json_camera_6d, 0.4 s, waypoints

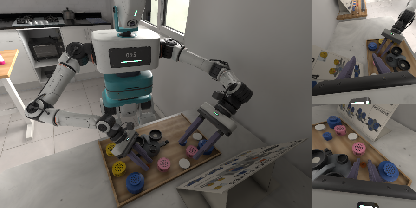R -38 266 711, 63 73 25, -33 55 -76, 30. L 119 157 573, -65 76 10, -53 -54 66, 66. Base. Camera 673, 5 -80 -60
{"right": {"position": [-0.038, 0.266, 0.711], "rotation": [0.697, -0.399, -0.596, -0.335, 0.554, -0.763], "gripper": 0.030}, "left": {"position": [0.119, 0.157, 0.573], "rotation": [-0.549, -0.375, -0.747, -0.528, -0.536, 0.658], "gripper": 0.066}, "base": [0.000, 0.000, 0.000]}

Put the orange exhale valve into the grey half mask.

{"right": {"position": [-0.037, 0.265, 0.711], "rotation": [0.697, -0.399, -0.596, -0.335, 0.554, -0.762], "gripper": 0.006}, "left": {"position": [0.119, 0.157, 0.573], "rotation": [-0.549, -0.375, -0.747, -0.528, -0.537, 0.658], "gripper": 0.066}, "base": [0.000, 0.000, 0.000]}
